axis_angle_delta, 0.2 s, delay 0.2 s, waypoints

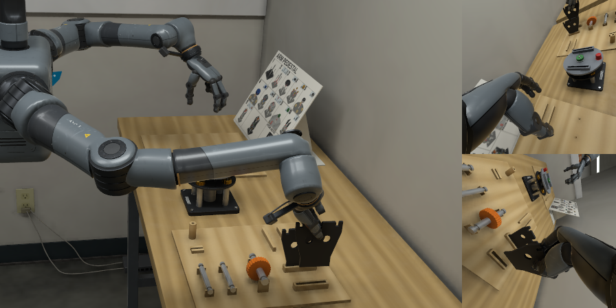R 679 -458 1013, 53 0 -85, -1 100 0, 0, tips 16 38 123, 24 55 124, 6 54 124, -13 42 57. L 558 205 1073, -1 0 -100, -78 63 1, 75, tips 17 -1 123, 28 -92 125, 6 -92 124, -13 -40 67. Base. Camera 171 -1664 1723, 23 89 -39, 97 -22 6

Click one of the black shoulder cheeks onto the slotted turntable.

right position: -1.1 3.7 6.7; rotation: 0.32 0.73 0.60 0.1; thumb: 0.5 3.1 -1.6; index: -0.1 -1.6 -0.7; middle: 0.0 -1.6 -0.9; ring: 0.0 -0.1 0.1
left position: -0.1 0.1 0.0; rotation: -0.65 -0.42 0.63 0.4; gripper: 7.6; thumb: 0.0 0.0 0.0; index: 0.0 0.0 0.0; middle: 0.0 0.0 0.0; ring: 0.0 0.0 0.0
base: 0.0 0.0 0.0
